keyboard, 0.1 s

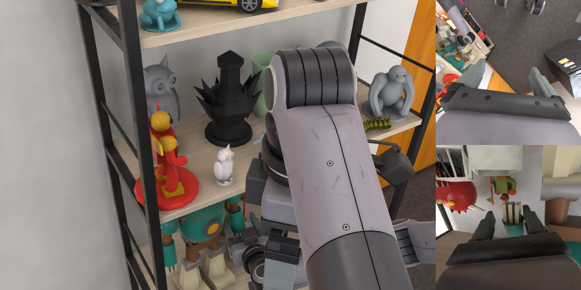R 56 814 767, -24 16 96, -95 14 -26, 60. L 75 382 315, 0 100 0, -28 0 -96, 94. Camera 968, 0 60 80, 100 0 0

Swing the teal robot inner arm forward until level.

R> d5 r2 s8 x1
